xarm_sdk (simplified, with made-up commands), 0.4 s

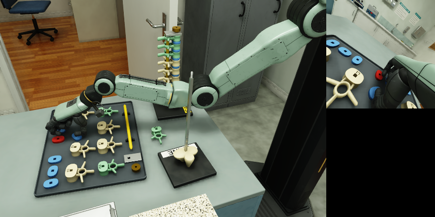R 867 -182 15, 18 -3 -98, 97 -17 18, 26, tips 22 25 128, 22 88 131, 8 53 90, -14 49 80. Base. Camera 766 610 686, -26 -75 -60, -95 32 0
arm.set_servo_cartesian([867.3, -182.4, 15.2, 169.7, 0.0, 79.9])
arm.set_gripper_position(192)
arm.move_thumb(22.0, 25.2, 128.1)
arm.move_index(22.0, 88.1, 130.7)
arm.move_middle(7.7, 52.6, 89.6)
arm.move_ring(-13.6, 48.6, 79.9)
base.move(0.0, 0.0, 0.0)

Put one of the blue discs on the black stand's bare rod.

arm.set_servo_cartesian([839.5, -204.0, 19.7, 169.9, 0.0, 80.0])
arm.set_gripper_position(214)
arm.move_thumb(21.2, 22.3, 130.0)
arm.move_index(22.0, 88.2, 130.6)
arm.move_middle(7.7, 52.6, 89.7)
arm.move_ring(-13.6, 48.6, 80.0)
